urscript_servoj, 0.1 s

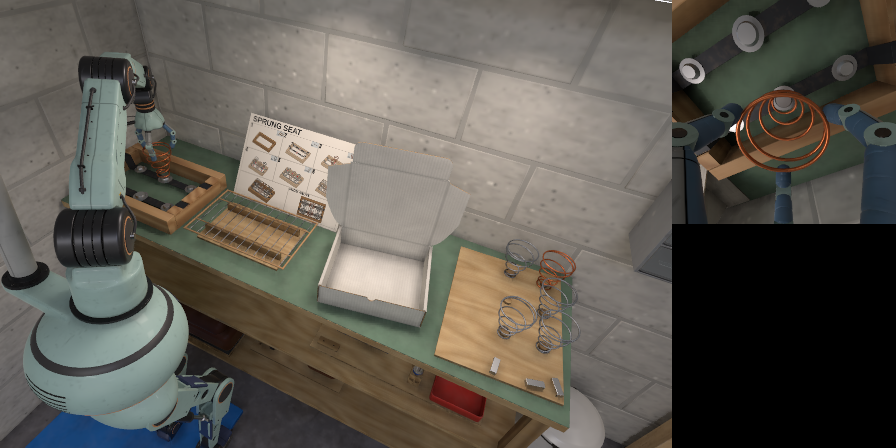R joints -38 49 63 -6 62 8, 496 389 927, 0 -1 -100, 85 53 0, 88, tips 0 -54 147, 45 25 147, -44 25 147. Torso joints 277. Base. Camera -363 -639 1715, 69 26 -67, 42 -91 7
servoj([-0.6550, 0.8495, 1.1031, -0.1018, 1.0865, 0.1433])
rq_move(97)
set_thumb([0.000, -0.054, 0.147])
set_index([0.045, 0.025, 0.147])
set_middle([-0.044, 0.025, 0.147])
set_torso([0.277])
set_base([0.000, 0.000, 0.0000])

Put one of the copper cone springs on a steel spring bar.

servoj([-0.6543, 0.8640, 1.0835, -0.1003, 1.1003, 0.1413])
rq_move(124)
set_thumb([0.000, -0.051, 0.147])
set_index([0.041, 0.023, 0.147])
set_middle([-0.040, 0.022, 0.147])
